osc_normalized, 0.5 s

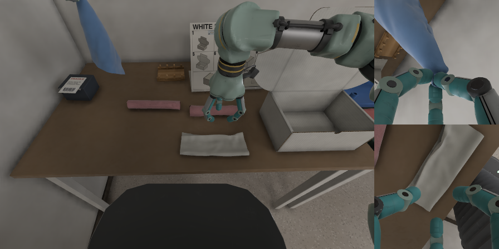R 449 -100 169, 0 0 -100, -100 0 0, 46, tips 0 -31 147, 27 15 146, -27 15 146. L 694 320 422, 71 0 -71, 25 94 25, 5, tips 0 5 144, 11 -7 147, -11 -8 148. Base. Head 0 50. Camera 104 1 534, 64 0 -77, 0 -100 0

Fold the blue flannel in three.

[0.000, 0.000, 0.000, 0.000, 0.000, 0.000, 0.36, 0.000, 0.000, 0.000, 0.000, 0.000, 0.000, 0.000, 0.000, 0.000, -0.357, -0.193, 0.078, 0.147, 0.002, -0.146, 1.00, 0.000, 0.000, 0.000, 0.000, 0.000, 0.000, 0.000, 0.000, 0.000, 0.000, 0.000, 0.000, 0.000, 0.000]
